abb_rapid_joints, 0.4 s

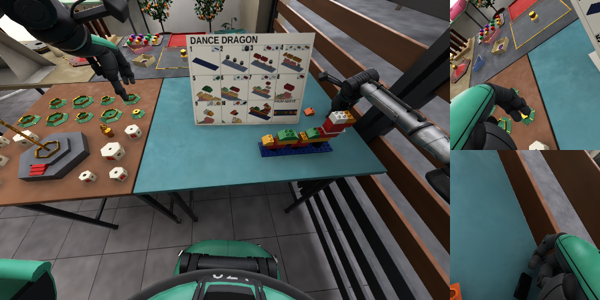R joints 69 43 -55 61 35 -66 56, 687 -420 782, 0 0 -100, 78 -62 0, 27, tips 16 18 107, 16 76 108, 6 43 74, -10 40 66, -21 39 59. L joints 106 73 -79 121 66 -86 62, 513 286 1000, 0 1 -100, -96 -27 0, 60, tips 15 -9 125, 23 -84 126, 6 -84 125, -10 -41 66, -22 -39 60. Torso joints 192. Base. Head 3 44. Camera 161 4 1227, 57 4 -82, 5 -100 -1
T_ROB_R: MoveAbsJ [69.1,42.9,-55.1,60.5,34.5,-65.8,56.2], vmax, fine, tool0;
T_ROB_R: g_MoveTo 26.5;
T_ROB_R: Set_thumb [16.0,18.0,106.8];
T_ROB_R: Set_index [16.3,75.6,107.6];
T_ROB_R: Set_middle [5.8,43.3,74.3];
T_ROB_R: Set_ring [-9.8,40.2,66.4];
T_ROB_R: Set_little [-20.9,39.5,59.2];
T_ROB_L: MoveAbsJ [105.8,73.0,-79.3,120.6,66.1,-85.7,62.1], vmax, fine, tool0;
T_ROB_L: g_MoveTo 59.8;
T_ROB_L: Set_thumb [15.1,-9.1,124.6];
T_ROB_L: Set_index [23.3,-84.0,125.8];
T_ROB_L: Set_middle [5.9,-83.7,125.2];
T_ROB_L: Set_ring [-10.3,-40.5,66.3];
T_ROB_L: Set_little [-21.7,-38.7,59.8];
Set_torso [191.9];
Set_base [0.0,0.0,0.0];
Set_head [3.0,44.0];

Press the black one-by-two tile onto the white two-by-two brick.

T_ROB_R: MoveAbsJ [68.9,42.6,-55.1,60.1,34.4,-65.4,56.2], vmax, fine, tool0;
T_ROB_R: g_MoveTo 25.4;
T_ROB_R: Set_thumb [16.0,19.9,106.7];
T_ROB_R: Set_index [16.3,74.2,107.5];
T_ROB_R: Set_middle [5.8,43.3,74.4];
T_ROB_R: Set_ring [-9.9,40.2,66.6];
T_ROB_R: Set_little [-21.4,39.4,58.6];
T_ROB_L: g_MoveTo 59.9;
T_ROB_L: Set_thumb [15.0,-10.1,124.6];
T_ROB_L: Set_middle [5.8,-83.9,125.2];
T_ROB_L: Set_ring [-10.4,-40.6,65.6];
T_ROB_L: Set_little [-21.5,-38.6,59.8];
